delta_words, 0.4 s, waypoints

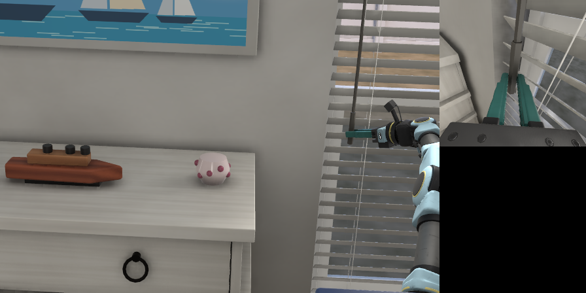R 418 646 1863, -65 28 71, 74 0 67, 15. Camera 2001, 1 35 94, 100 -3 0

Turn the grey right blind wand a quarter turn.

R down 1 near 1 tipaway 0 close 15
